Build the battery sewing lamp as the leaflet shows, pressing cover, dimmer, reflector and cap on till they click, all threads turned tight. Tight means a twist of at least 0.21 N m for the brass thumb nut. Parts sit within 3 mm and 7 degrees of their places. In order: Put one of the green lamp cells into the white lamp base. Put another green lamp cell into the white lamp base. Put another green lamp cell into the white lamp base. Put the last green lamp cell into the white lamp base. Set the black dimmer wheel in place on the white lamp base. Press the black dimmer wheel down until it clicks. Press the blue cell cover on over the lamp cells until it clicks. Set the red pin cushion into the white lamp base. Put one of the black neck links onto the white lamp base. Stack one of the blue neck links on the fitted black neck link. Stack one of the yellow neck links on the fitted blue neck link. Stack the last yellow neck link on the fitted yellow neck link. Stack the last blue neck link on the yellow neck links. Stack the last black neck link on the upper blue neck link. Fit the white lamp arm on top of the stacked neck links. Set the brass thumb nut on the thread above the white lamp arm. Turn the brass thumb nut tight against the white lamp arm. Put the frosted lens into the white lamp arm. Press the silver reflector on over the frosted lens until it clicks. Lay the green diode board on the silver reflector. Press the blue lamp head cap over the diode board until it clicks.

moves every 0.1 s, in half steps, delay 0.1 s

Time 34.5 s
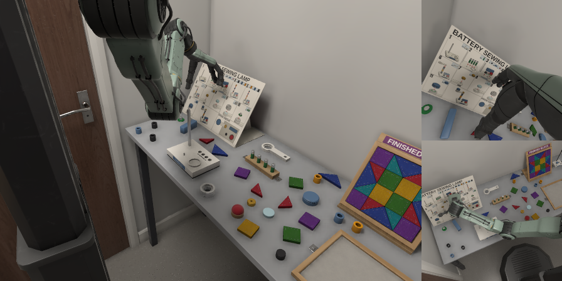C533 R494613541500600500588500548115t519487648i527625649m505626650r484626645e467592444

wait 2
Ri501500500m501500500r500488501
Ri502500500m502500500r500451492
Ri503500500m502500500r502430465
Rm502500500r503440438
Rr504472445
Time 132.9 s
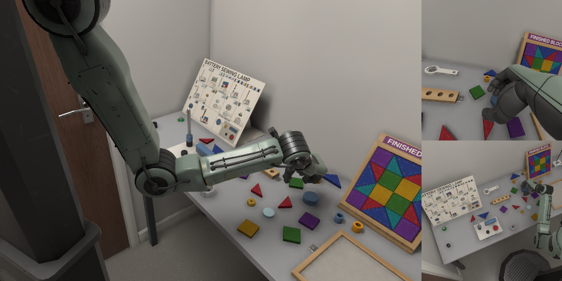C533 R576649428489593534595500531044t519524649i531588650m508588650r486549579e469612388

R584514432499528498500
R582514431499526498500
R582514433498526500500
R584514434498526500500
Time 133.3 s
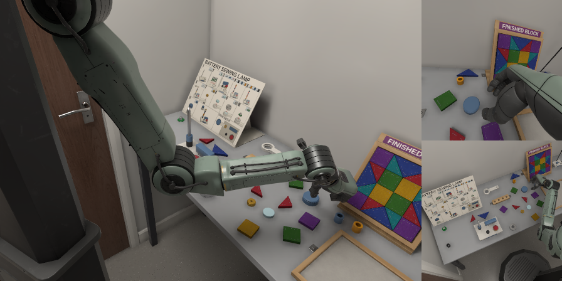C533 R595652413495593536599501512044t519524649i531588650m508588650r486549579e480608385

R584514434499526498500
R579516437499526498500
R561524451500522498500
R538532468498514500500
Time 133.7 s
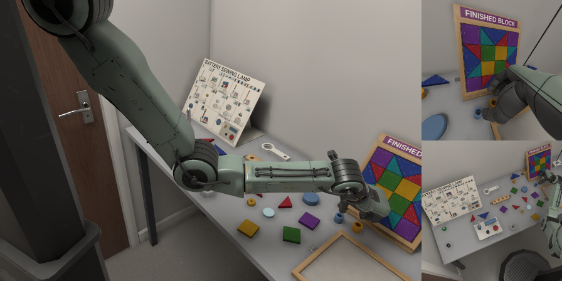C533 R613656399502593537600501494044t519524649i531588650m508588650r486549579e494601382

R518524484
R505508497499502498500
hold
hold
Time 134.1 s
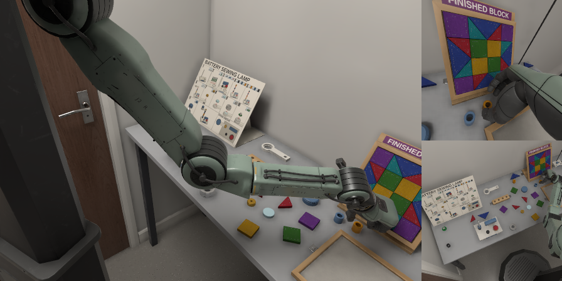C533 R616660396503593536599501489044t519524649i531588650m508588650r486549579e499598381

R498520501t500502500i500498500m500498500
R496538501t500506500i500494500m500495500
R498540501m500495500
R500530502t500505500i500494500m500495500
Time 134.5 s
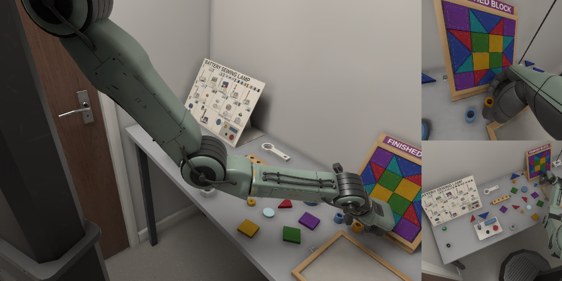C533 R616665396504593536599500489037t519528649i531584650m508584650r486549579e499598381

R500516502t500504500i500494500m500495500
Rt500504500i500494500m500495500
R498500500t500504500i500494500m500495500
Rt500505500i500494500m500495500
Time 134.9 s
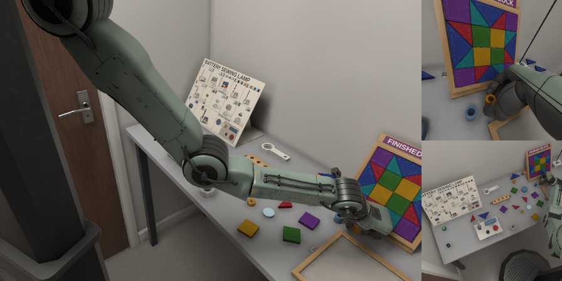C533 R616668396504593536599500489026t520533649i531577650m508578650r486549579e499597381

Rt500505500i500494500m500495500
Rt499500500i500496500m500495500
Rt500504499i499497499m500498499
Rt501510497i499496498m500497498r500500498
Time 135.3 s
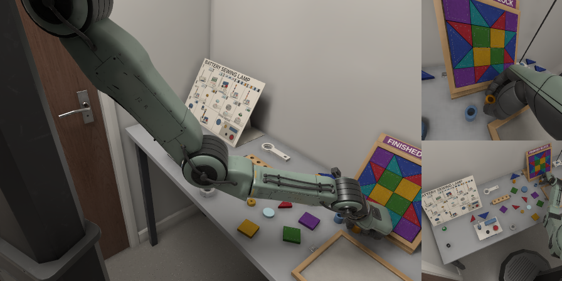C533 R616668396504593536599500489020t519534649i531572651m508574651r486549579e499597381

Rt502517495i498494497m500495497r500500496
Rt502517495i499493497m500494497
Ri499492498m500493497r500500497
Rt501515496r500500497
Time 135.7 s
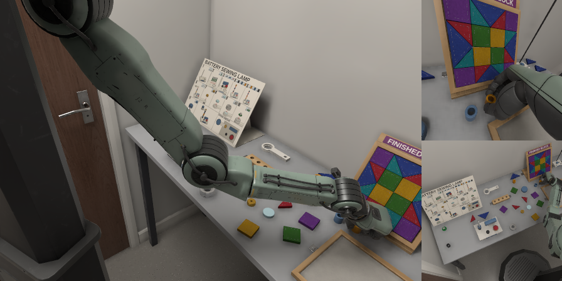C533 R616668396504593536599500489017t520537648i531572650m508575650r486549576e499597381

R500494502i498492498r500500497
R495472505r500501497
R485448511500496500500t502515496r500501497
R460446530500488500500
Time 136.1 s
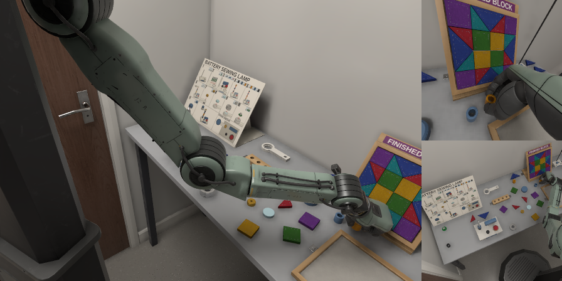C533 R615664397504593536599500490017t519537648i531572650m508574650r486549572e498598381

R435456550500482500500r500501497
R419460563500476500500
R411458569501474502500
R408458575501472502500r500501498
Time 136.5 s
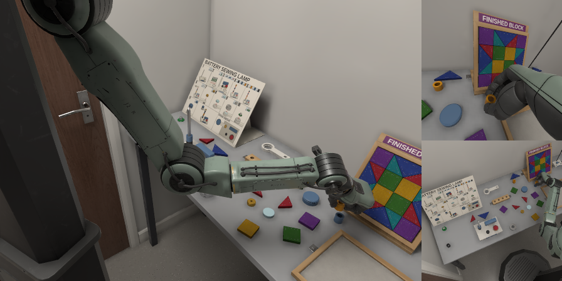C533 R600653408499594535600499504017t519537648i531572650m508574650r486550569e486605384

R406458574501472502500
R406456574501472502500
R406456574501472502500
R406458574501472502500
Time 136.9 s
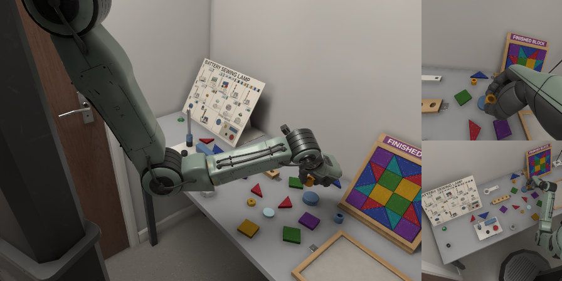C533 R579643424492594534597500524017t519537648i531572650m508574650r486551567e473611387

R406458574501470502500
R409458573501470502500
R409460573501472502500
R409464573501472502500
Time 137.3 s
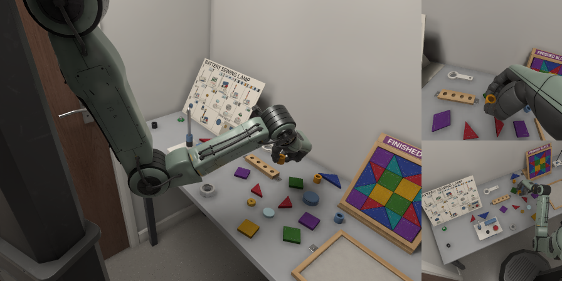C533 R558634440485594532590500543017t519537648i531572650m508574650r486551567e464613389

R411466571501474502500
R413468570501474502500
R416472568501474502500
R416474566501474502500
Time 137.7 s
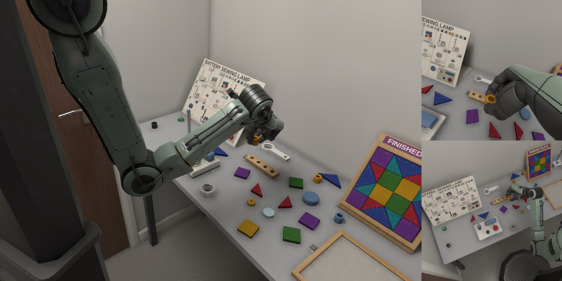C533 R538627455479594528580500560017t519537648i531572650m508574650r486551567e458614391

R417474564502476500500
R418474567502476500500
R416476566501474502500
R419476565501476502500
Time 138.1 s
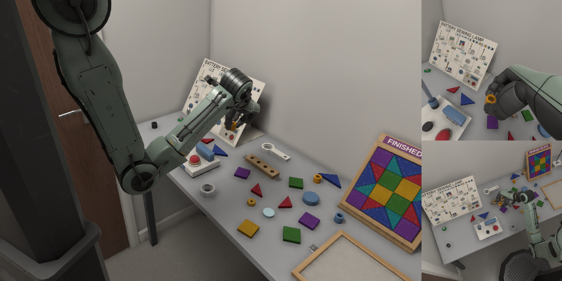C533 R520621469474594524568500574017t519537648i531572650m508574650r486551567e455615393

R419476565501476502500
R418474567501476502500
R418474567500476500500
R418476567500476500500
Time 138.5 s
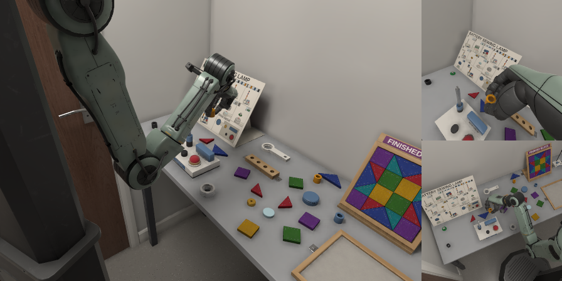C533 R499615485470594518552500586017t519537648i531572650m508574650r486551567e455614399

R416476566501476502500
R429488555501478502500
R449508539501484502500
R472512524501492502500
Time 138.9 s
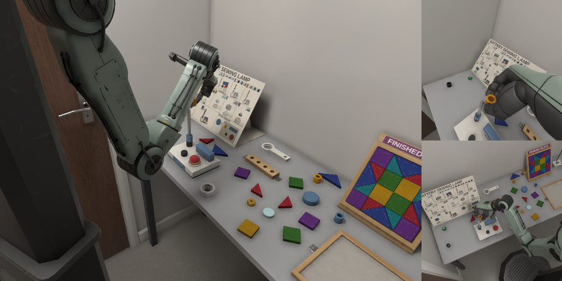C533 R485612496467594513539500592017t519537648i531572650m508574650r486551567e455613404

R489506510
hold
hold
hold
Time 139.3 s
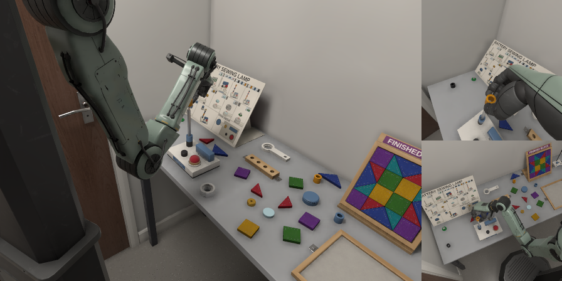C533 R482613498466593513537500593017t519537648i531572650m508574650r486551567e455613405

R498504500502500499500
R498510500504500499500
R498516500
R500524500
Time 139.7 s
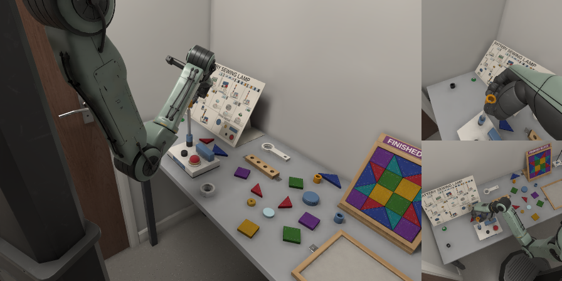C533 R482615498467593515537498593017t519537648i531572650m508574650r486551567e454614403

R500530500
R500534500
R500548500t503515496m499492497
R500564500
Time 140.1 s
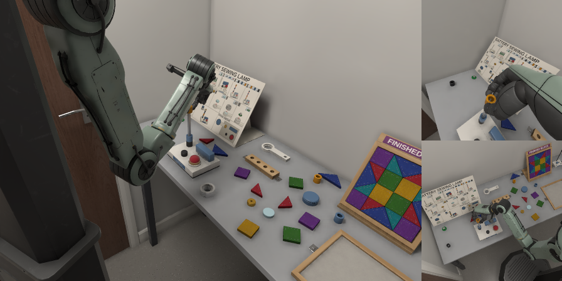C533 R482624498467593515537498593017t519537648i531572650m508574650r486551567e450615399

R500574500
R500576500
R500570500
R500562500
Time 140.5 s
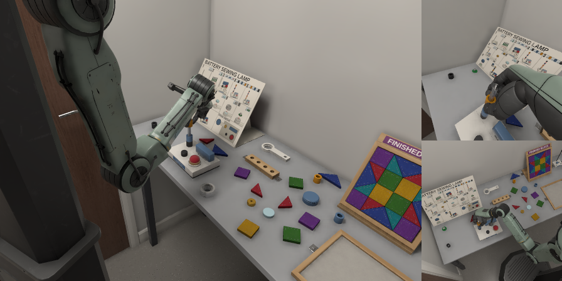C533 R482638498466593515537499593017t520537648i531572650m508574650r486551567e447615395

R500546500
R500528500
R500512500
hold
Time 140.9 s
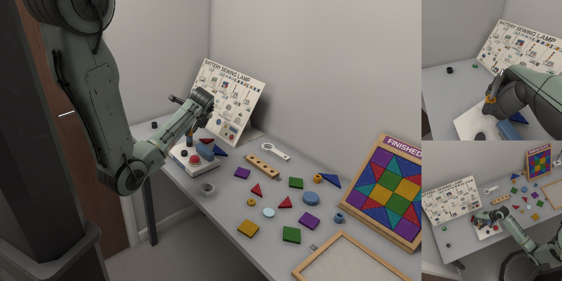C533 R482647498466593515537498593017t520536648i531572650m508574649r486551567e446616392

hold
Rt501507499i500496499m500497499
R500502500t500499500i500499500m500499500
Ri500501500m500501500
R500504500
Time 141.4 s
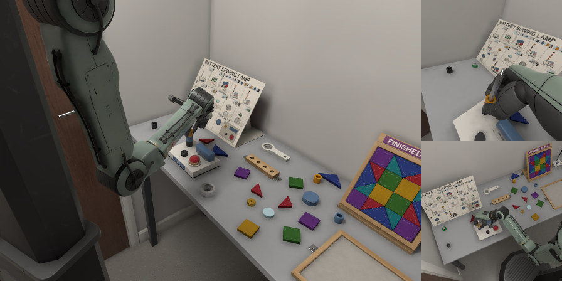C533 R482647498467593515537498593019t520535649i531572650m508574650r486551567e445616392

Rt500500499i500502500m500502500
R500498500t500499500
R500494500t500495500i500505500m500505500r500500501
R500488500t500492500i500511500m500508500r500498506
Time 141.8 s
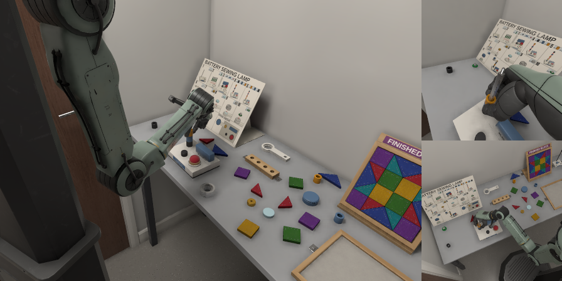C533 R482648498467593515537498593022t520534648i531574650m508576650r486551567e445616392

R502470499t500490500i500513500m500511500r500497508
R509452496t499494500r500497508
R532438487r500499507
R559436477500504500500
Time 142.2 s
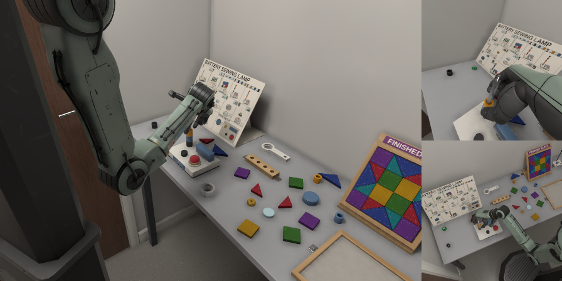C533 R483641498467593515537498593043t520525648i531587650m508587650r486548575e446616393

R588460468500522500500
R607492458498540501500
R614512453498552501500r500500501
R616522452498558500500
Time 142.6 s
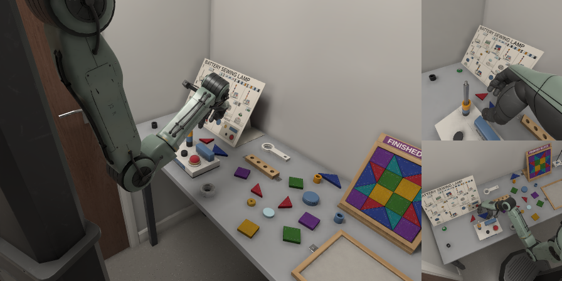C533 R501633491469593520551499586045t519524648i531588650m508588650r486548579e451615395

R614528453498558500500
R614530453499558498500
R616530454499560498500
R614528455499558498500
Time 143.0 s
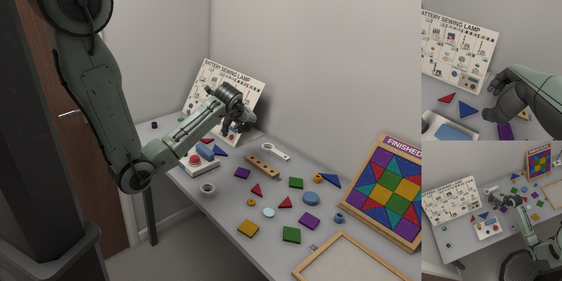C533 R530639480481593532586500551045t519524648i531588650m508588650r486548580e452615394

R609528458499556498500
R607528458499556498500
R604526459499554498500
R602524461499552498500
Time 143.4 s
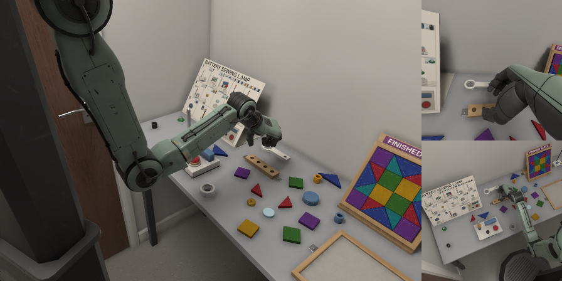C533 R552644472494593536599500516045t519524648i531588650m508588650r486548580e457614396

R600524462499552498500
R597524464498552500500
R597524464498550500500
R597524466499550498500
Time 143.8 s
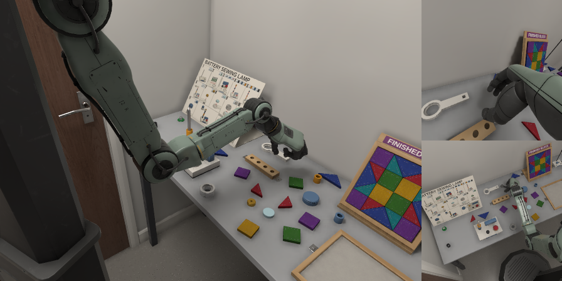C533 R575649463508593536597501477045t519524648i531588650m508588650r486548580e468611402

R594522467499550498500
R588522468498546500500
R570528474498536500500
R550536481499526498500
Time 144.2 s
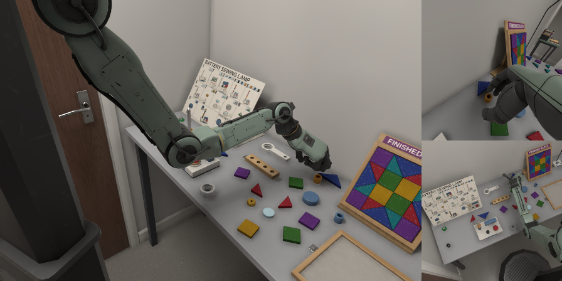C533 R596654455519593530583501444045t519524648i531588650m508588650r486548580e483604409

R525528490499514498500
hold
hold
R500500502
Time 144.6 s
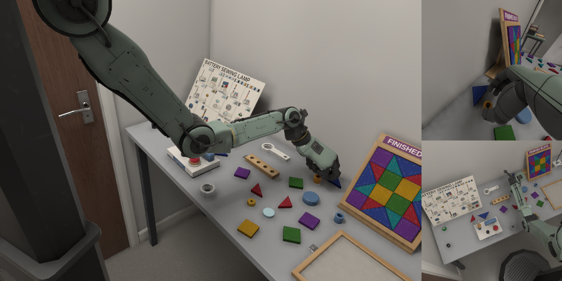C533 R603660452523593527575500434045t519524648i531588650m508588650r486548580e489599412

hold
Rt500501500i500497499m500499500
R500510502t500504500i500494499m500496500
R498522501t500505500i500494500m500495500
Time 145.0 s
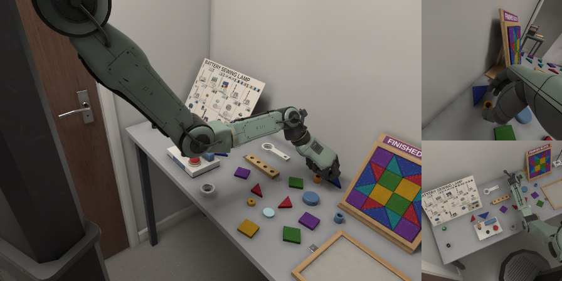C533 R603660453524593527575500434044t519524648i531587650m508588650r486548580e489599412

R496528501m500495500
R498528501t500504500i500496500m500495500
R498526501500502500500t500503500i500494500m500495500
R500520500t500504500m500495500
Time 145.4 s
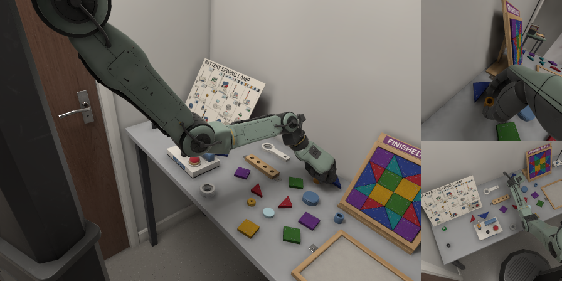C533 R603665453523593527575500434033t519529648i531581650m508582650r486548580e490599413

R500512500t500504500i500495500m500495500
Rt500504500i500494500m500495500
Rt500504500i500494500m500495500
Rt500504500i500494500m500495500
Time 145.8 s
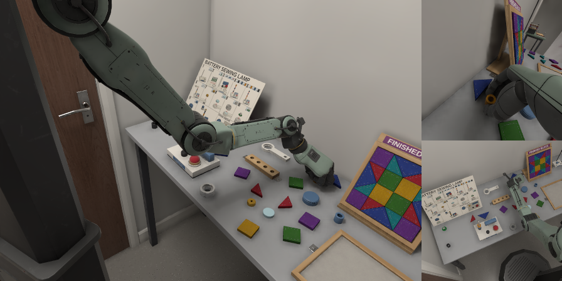C533 R603668453524593527575500434022t520534649i531574650m508576650r486548580e490598413

Rt500502499i499498499m500499499
Rt501509498i499497498m500497498r500500498
Rt501515496i498495498m500495497r500500496
Rt501516496i499493498m500494498
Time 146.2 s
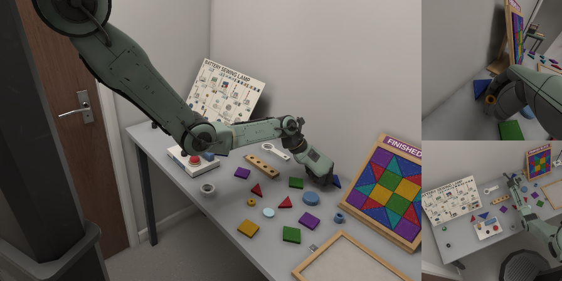C533 R603668453524593527575500434020t519534649i531572650m508574650r486548579e490598413

Ri499492498m500493497r500500496
Rm500492497r500500497
Rt502514496r500500497
R500498500r500501497
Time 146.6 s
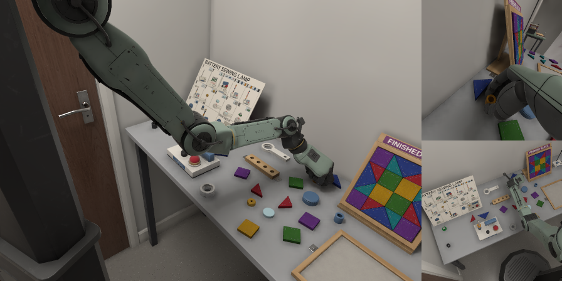C533 R603668453524593527575500434018t519536648i531571650m508574650r486548574e490598413

R496476501500498500500
R486450505500494500500r500501497
R464446512500484500500
R442458521500476500500r500501497
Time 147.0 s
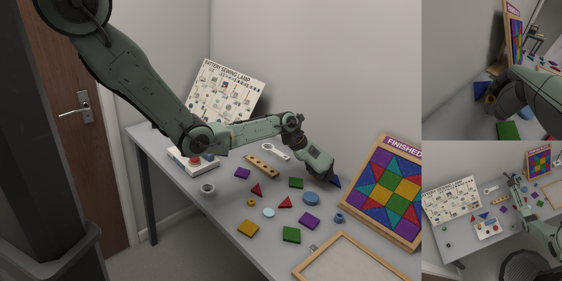C533 R601661454523593528577500436017t519536648i531571650m508574650r486549570e485602411

R428466526500470500500
R418464532500464500500
R407462535500460500500t503514496r500502499
R399458537501456502500
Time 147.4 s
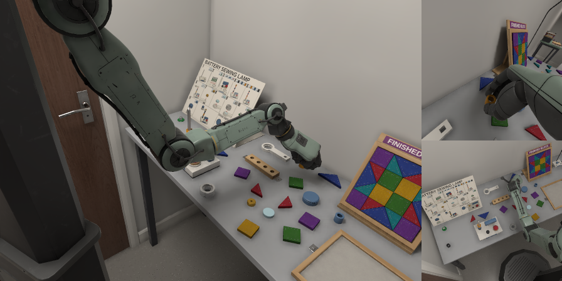C533 R586654459517593532589499454017t519536648i531571650m508574650r486550568e474608406

R394454540501454502500
R391454542500454500500
R393456542500452500500
R395456543501452502500
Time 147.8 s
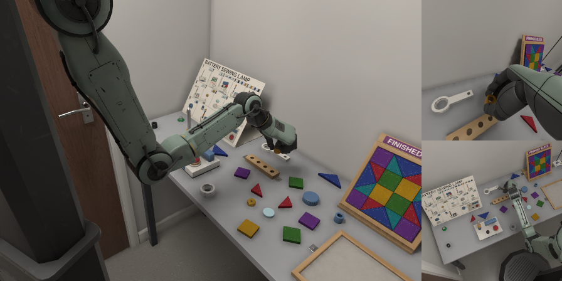C533 R562644468506593535599499485017t520536648i531571650m508574650r486552567e460613399

R396456541501454502500
R398456539501456502500
R400458540501456502500
R404458541500458502500
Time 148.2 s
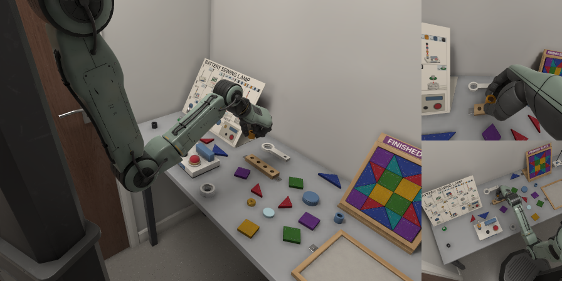C533 R539633477494593535598499520017t520536648i531571650m508574650r486552567e452615395

R406460539500458502500
R407460537501458502500
R407460537501460504500
R406460539499460504500
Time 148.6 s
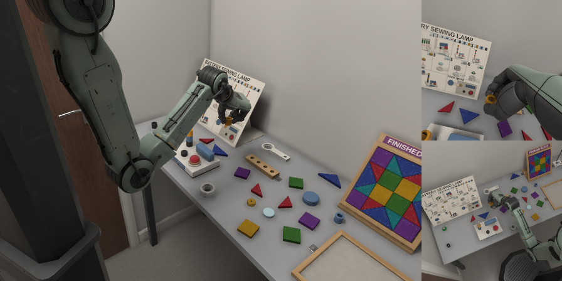C533 R517624485484594531587499549017t520536648i531571650m508574650r486552567e450615395

R408460540500460502500
R408460540501460502500
R406460539501458502500
R420474534500464502500
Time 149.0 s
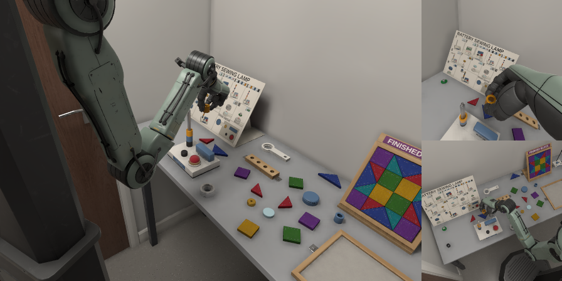C533 R496615493475594525569499573017t520536648i531571650m508574650r486552567e451615399

R443498525500474502500
R468508515501486502500
R488504505501494502500
R498502501
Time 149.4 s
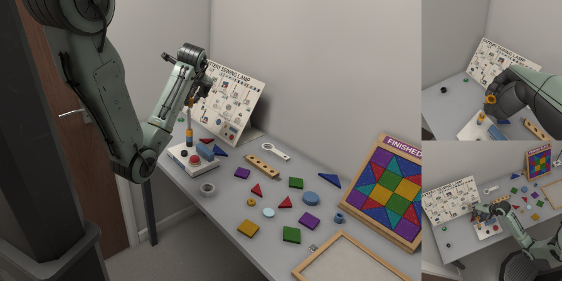C533 R483613498470594519553500585017t520536648i531571650m508574650r486552567e451614402

hold
R500500500
hold
R500500500
R500504502500500498500
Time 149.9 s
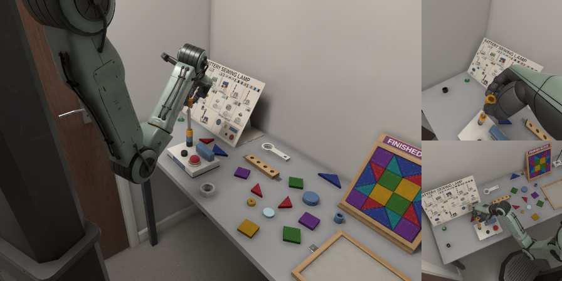C533 R482613498469593519552500585017t520536648i531571650m508574650r486552567e451614402

R498510501
R498518501500500498500
R500526500
R500532500
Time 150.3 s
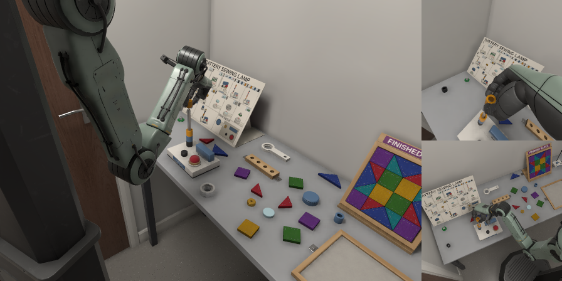C533 R482616498470594519552499585017t520536648i531571650m508574650r486552567e450614400

R500538500
R500556500
R500570500
R500574500
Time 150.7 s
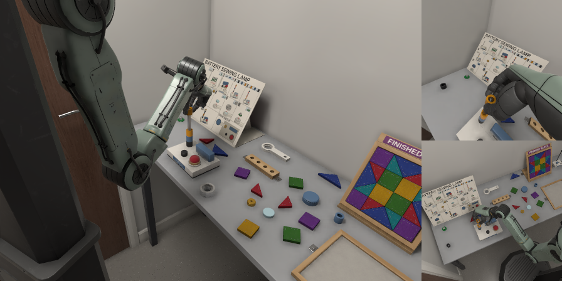C533 R482625498470594519552499586017t520536648i531571650m508573650r486552567e447615396

R500566500
R500548500
R500528500
hold
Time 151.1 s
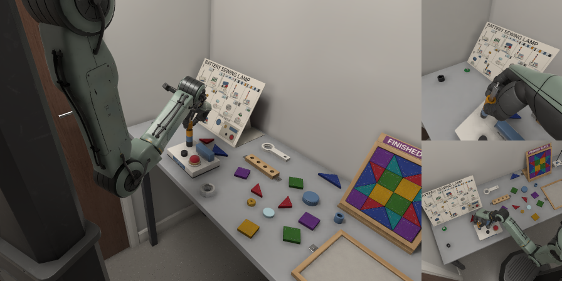C533 R482640498470594519552499586017t520535648i531571650m508573650r486552567e444616390

R500502500
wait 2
R500500500t501510497i499495498m499495498
R500502500t500503500i500499500m500499500
Rt500499500i500501500m500501500
